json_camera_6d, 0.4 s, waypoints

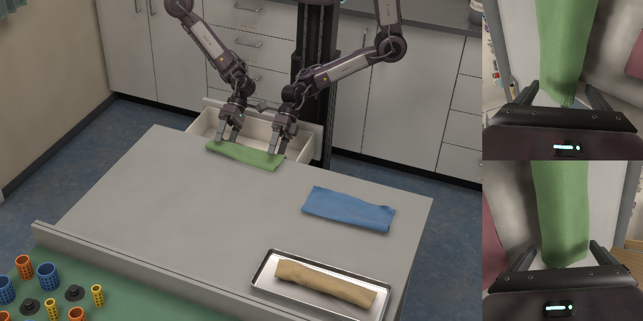R -57 -56 2062, -31 94 -15, -28 -24 -93, 107. L 109 -18 2001, -31 94 -14, 29 23 93, 93. Base. Camera 2069, -1 -78 -62
{"right": {"position": [-0.057, -0.056, 2.062], "rotation": [0.909, 0.247, -0.335, -0.278, -0.237, -0.931], "gripper": 0.107}, "left": {"position": [0.109, -0.018, 2.001], "rotation": [-0.908, -0.243, 0.341, 0.286, 0.234, 0.929], "gripper": 0.093}, "base": [0.000, 0.000, 0.000]}

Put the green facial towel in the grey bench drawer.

{"right": {"position": [-0.068, -0.042, 2.046], "rotation": [0.909, 0.247, -0.334, -0.278, -0.236, -0.931], "gripper": 0.107}, "left": {"position": [0.099, -0.005, 1.984], "rotation": [-0.908, -0.242, 0.341, 0.286, 0.236, 0.929], "gripper": 0.093}, "base": [0.000, 0.000, 0.000]}
